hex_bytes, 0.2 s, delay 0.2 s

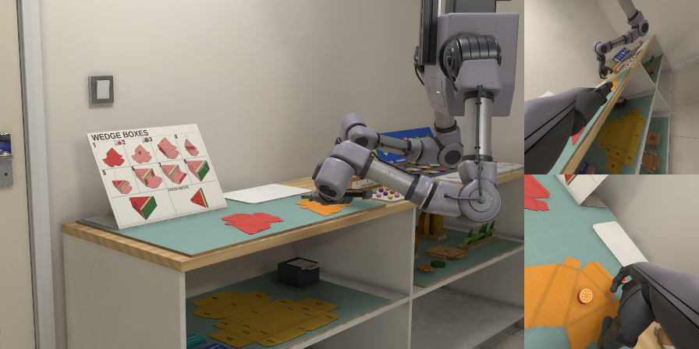R 235 431 2297, 17 98 5, -84 12 53, 26, tips 15 18 108, 23 75 110, 5 43 74, -11 40 66, -27 38 59. L 184 422 1725, 1 94 34, -4 34 -94, 28, tips 56 -104 74, 30 -140 101, 5 -153 102, -20 -144 98, -44 -120 88. Base. Camera 1297, 0 17 99, 100 0 0

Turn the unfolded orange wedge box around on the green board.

7DE7F27F58037C19C3BB2800800800800800800800800800800800800800800800800800800800800800B53800800800800800800800800800800800800800800800800800800
